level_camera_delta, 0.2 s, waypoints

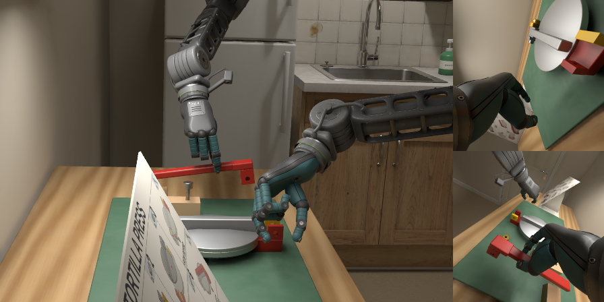R -16 390 1372, 17 98 4, 7 2 -100, 8, tips 25 29 125, 25 60 126, 7 45 63, -10 43 56. L 105 408 1043, 7 73 -67, 99 0 10, 20, tips 15 -22 124, 15 -72 126, 7 -44 74, -10 -41 66. Base. Camera 496, 1 25 97, 100 -4 0

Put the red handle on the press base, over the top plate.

R512484456504500500492t501526490i496472487m500500500r500500500 L500500499500500500501t500500500i500500500m500500500r500500499 B500500500
